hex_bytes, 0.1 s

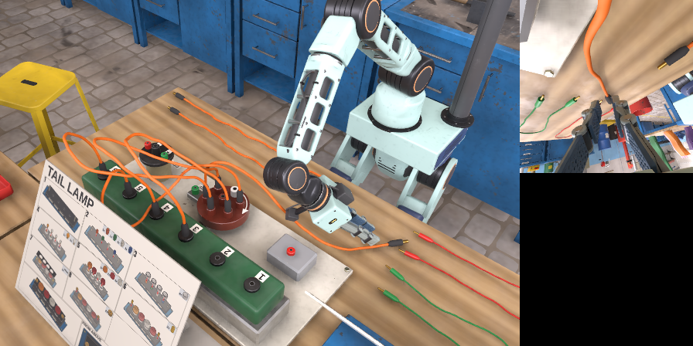R 259 844 720, 69 71 12, -16 0 99, 21. Base. Camera 905, 2 68 73, 100 -2 0

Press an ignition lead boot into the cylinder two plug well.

7938038907EC7E37ECD91800800800
